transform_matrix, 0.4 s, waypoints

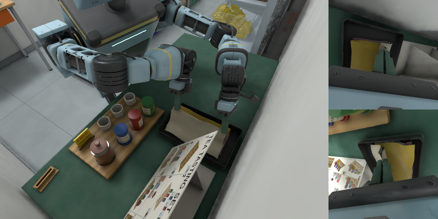R 458 9 86, 27 -41 -87, -23 85 -47, 2. L 662 65 89, 36 -39 -85, 22 -85 48, 2. Base. Camera 833 -351 729, -49 38 -78, 65 76 -4
right matrix: -0.937 -0.228 0.267 0.458 -0.324 0.853 -0.410 0.009 -0.134 -0.470 -0.872 0.086; gripper: 0.002
left matrix: 0.906 0.219 0.364 0.662 0.360 -0.850 -0.385 0.065 0.225 0.480 -0.848 0.089; gripper: 0.002
base: 0.000 0.000 0.000

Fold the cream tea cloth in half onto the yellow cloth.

right matrix: -0.936 -0.227 0.267 0.454 -0.323 0.855 -0.405 0.025 -0.137 -0.465 -0.875 0.074; gripper: 0.000
left matrix: 0.907 0.220 0.360 0.657 0.358 -0.852 -0.383 0.081 0.223 0.476 -0.851 0.077; gripper: 0.000
